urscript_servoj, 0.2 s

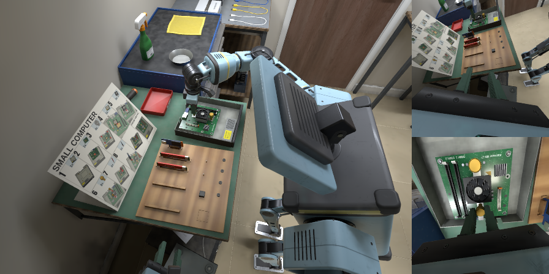R joints 126 50 -94 88 -86 91 -146, 568 -325 80, 1 0 -100, -7 100 0, 19. L joints -32 102 77 100 -36 73 -93, 476 318 247, 15 -80 -58, -87 17 -46, 36. Torso joints 379. Base. Camera 366 412 911, 11 -57 -81, -98 -20 0
servoj([2.2020, 0.8728, -1.6391, 1.5288, -1.4991, 1.5930, -2.5548]) # right
rq_move(210) # right
servoj([-0.5637, 1.7824, 1.3446, 1.7477, -0.6334, 1.2706, -1.6155]) # left
rq_move(172) # left
set_torso([0.379])
set_base([0.000, 0.000, 0.0000])

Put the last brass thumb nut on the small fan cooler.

servoj([2.1950, 0.8737, -1.6402, 1.5308, -1.5033, 1.5866, -2.5536]) # right
rq_move(254) # right
servoj([-0.5635, 1.7815, 1.3447, 1.7481, -0.6333, 1.2707, -1.6156]) # left
